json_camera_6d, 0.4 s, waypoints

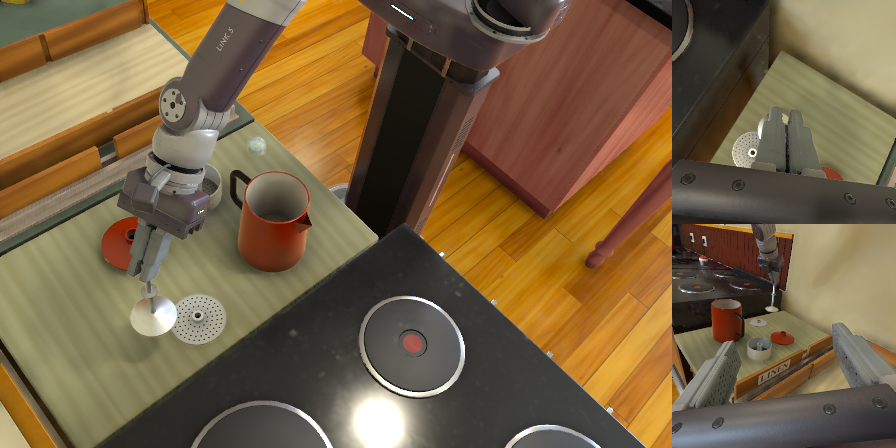R -259 -502 1094, -4 86 -51, -88 -27 -38, 94. L -247 56 794, -37 86 34, -89 -44 13, 7. Base. Camera 930, 15 -56 -81
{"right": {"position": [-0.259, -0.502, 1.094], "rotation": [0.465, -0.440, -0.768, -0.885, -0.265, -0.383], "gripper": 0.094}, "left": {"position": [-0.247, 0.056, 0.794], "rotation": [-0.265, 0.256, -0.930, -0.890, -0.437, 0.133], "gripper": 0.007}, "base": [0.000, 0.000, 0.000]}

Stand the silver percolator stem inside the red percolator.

{"right": {"position": [-0.259, -0.502, 1.094], "rotation": [0.466, -0.439, -0.768, -0.884, -0.266, -0.384], "gripper": 0.094}, "left": {"position": [-0.142, -0.069, 0.796], "rotation": [-0.298, 0.254, -0.920, -0.874, -0.461, 0.156], "gripper": 0.000}, "base": [0.000, 0.000, 0.000]}
